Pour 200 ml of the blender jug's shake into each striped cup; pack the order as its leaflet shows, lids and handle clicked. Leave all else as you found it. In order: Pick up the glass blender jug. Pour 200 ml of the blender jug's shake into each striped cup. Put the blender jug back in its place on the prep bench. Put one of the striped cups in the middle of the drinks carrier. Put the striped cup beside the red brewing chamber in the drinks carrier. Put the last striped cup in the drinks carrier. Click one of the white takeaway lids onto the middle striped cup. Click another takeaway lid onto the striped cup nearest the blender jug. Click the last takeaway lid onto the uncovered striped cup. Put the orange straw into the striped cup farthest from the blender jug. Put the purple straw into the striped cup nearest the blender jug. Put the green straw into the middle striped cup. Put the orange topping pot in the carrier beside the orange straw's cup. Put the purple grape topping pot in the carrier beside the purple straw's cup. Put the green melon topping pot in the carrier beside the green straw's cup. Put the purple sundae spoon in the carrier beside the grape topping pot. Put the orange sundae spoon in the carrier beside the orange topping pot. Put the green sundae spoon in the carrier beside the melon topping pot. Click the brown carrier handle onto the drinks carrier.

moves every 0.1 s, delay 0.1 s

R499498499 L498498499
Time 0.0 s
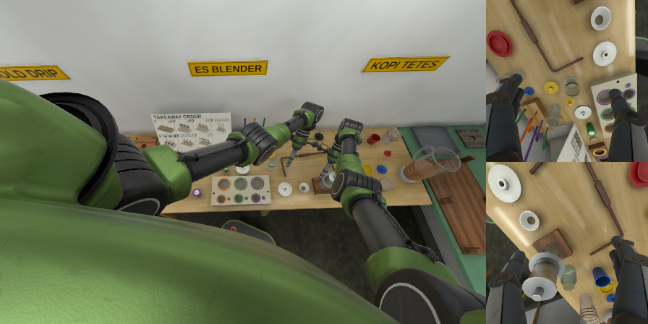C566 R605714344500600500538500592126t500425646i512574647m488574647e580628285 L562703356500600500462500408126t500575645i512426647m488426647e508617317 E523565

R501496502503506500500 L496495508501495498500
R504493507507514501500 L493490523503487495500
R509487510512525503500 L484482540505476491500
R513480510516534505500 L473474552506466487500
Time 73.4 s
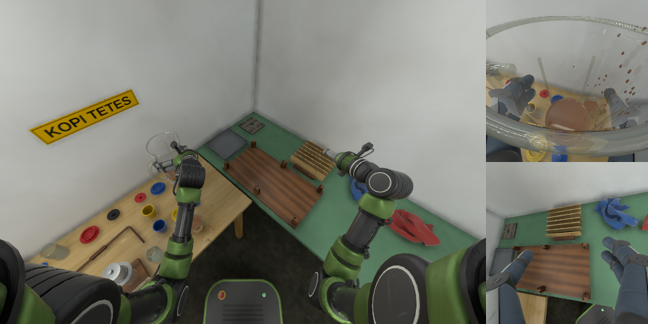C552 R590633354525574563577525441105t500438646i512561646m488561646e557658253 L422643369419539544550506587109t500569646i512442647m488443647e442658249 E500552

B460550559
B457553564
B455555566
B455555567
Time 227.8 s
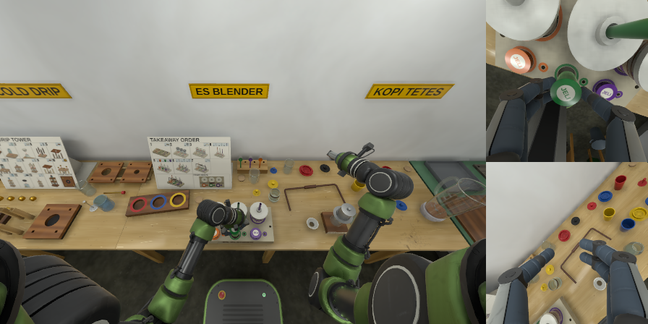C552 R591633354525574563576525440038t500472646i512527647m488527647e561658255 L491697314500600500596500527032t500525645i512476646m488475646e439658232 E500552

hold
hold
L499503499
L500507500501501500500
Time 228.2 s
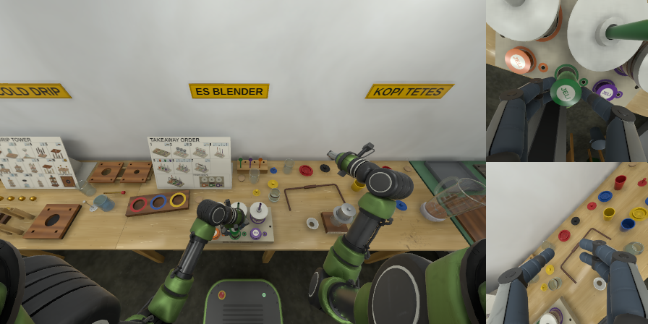C552 R591633354525574563576525440038t500472646i512527647m488527647e561658255 L491697314500600500596500527032t500525645i512476646m488475646e439658232 E500552

L500512499
L500513499
L499516499
L499517499
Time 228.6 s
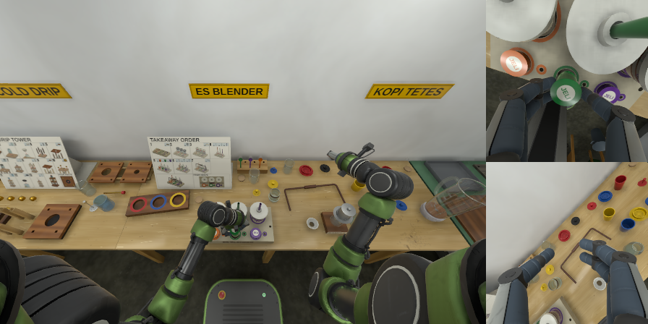C552 R591633354525574563576525440038t500472646i512527647m488527647e561658255 L491701314500600500597500526032t500525645i512476646m488475646e439658231 E500552

L499519499
L500518499
L500515499
L500510499
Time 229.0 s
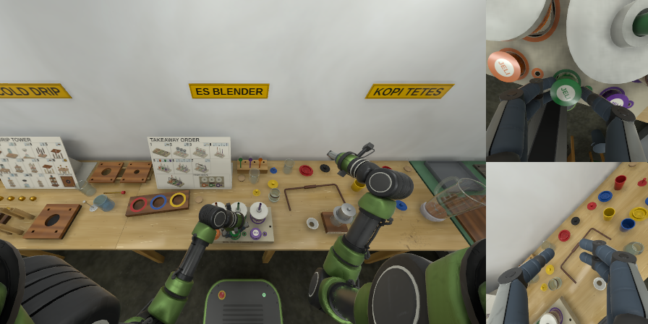C552 R591633354525574563576525440038t500472646i512527647m488527647e561658255 L491708314500600500597500526032t500525645i512476646m488475646e439658230 E500552

L499506499
hold
hold
L500500499
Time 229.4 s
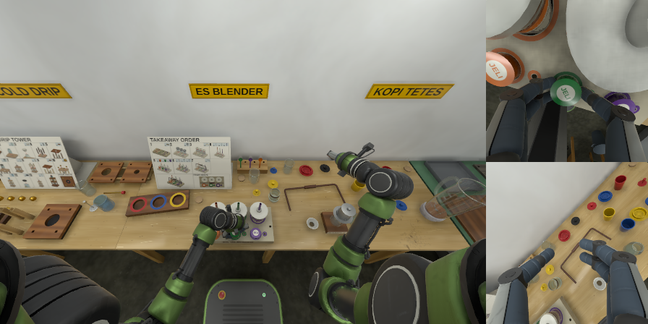C552 R591633354525574563576525440038t500472646i512527647m488527647e561658255 L491710314500600500597500526032t500525645i512476646m488475646e438658230 E500552

hold
hold
hold
Lt500495499i500505499m500505499
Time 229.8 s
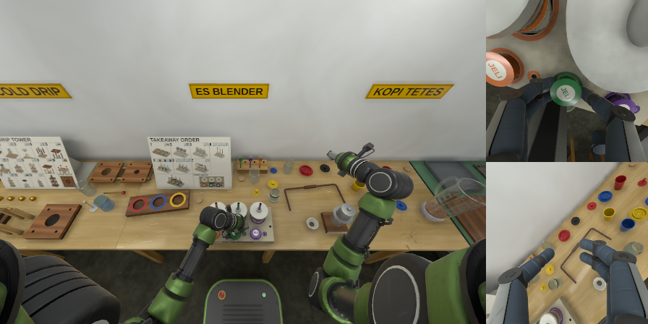C552 R591633354525574563576525440038t500472646i512527647m488527647e561658255 L491710314500600500597500526032t500525645i512476646m488475646e438658230 E500552

Lt500498500i500502500m500502500
L499498500t500501500i500499500m500499500
Lt500502500i500498500m500498500
L500497499t500503500i500497500m500497500
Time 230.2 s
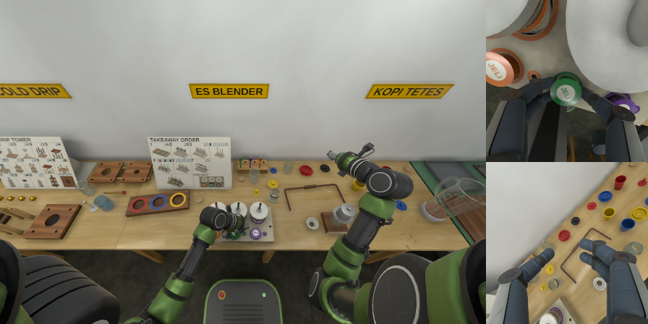C552 R591633354525574563576525440038t500472646i512527647m488527647e561658255 L491710314500600500597500526035t500527645i512474647m488474647e439658230 E500552

L500495499t500504500i500496500m500496500
L499482500t500509500i500491500m500491500
L496466502501499500500t500508500
L485450506504497499500
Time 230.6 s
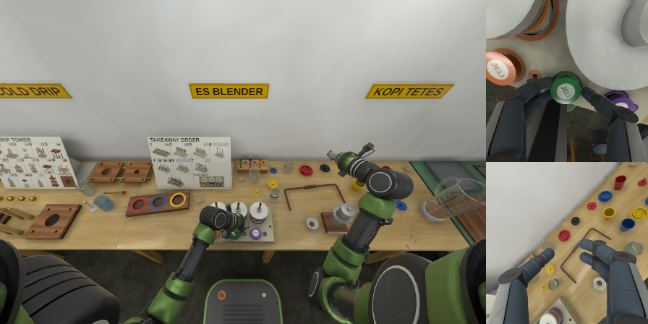C552 R591633354525574563576525440038t500472646i512527647m488527647e561658255 L491706314500600501597500526047t500533645i512468647m488468647e439658231 E500552

L473442511506495499500
L462439516509494498500
L456439519510493498500
L454440522511492498500
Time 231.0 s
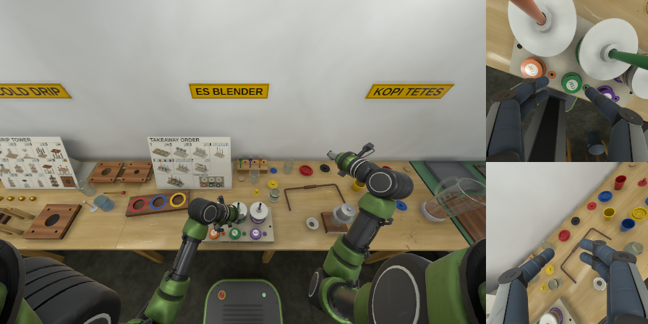C552 R591633354525573563576525440038t500472646i512527647m488527647e561658255 L482687319502600508595496531054t500536645i512465647m488465647e441658229 E500552

L454440524512491498500
L454442528512491498500
L453445531513491498500
L450450533514490500500
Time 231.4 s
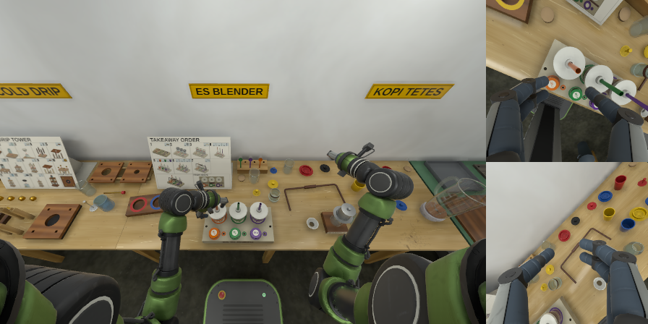C552 R591633354525573563576525440038t500472646i512527647m488527647e561658256 L466667328504597522591488540055t500537645i512465647m488465647e444659236 E500552

L447454533515490501500
L443458533516489502500
L440461531516489503500
L437464529517489505500
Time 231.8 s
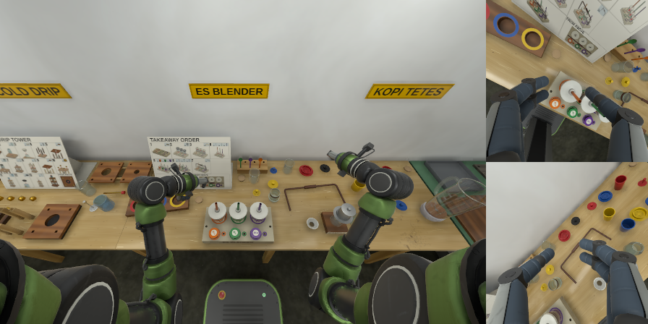C552 R591633354525573563576525440038t500472646i512527647m488527647e561658255 L447651340500592540586480548055t500537645i512465647m488465647e444659246 E500552

L435467527517489506500
L433470524516488508500
L433473521515488508500
L440477516513489508500
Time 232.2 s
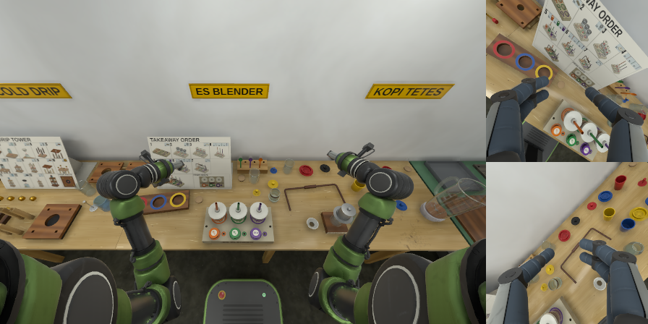C552 R591633354525573563576525440038t500472646i512527647m488527647e561658255 L425639350487582555580476554055t500537645i512465647m488465647e440658253 E500552

L450482512511491507500
L469489506507494505500
L485494502
hold
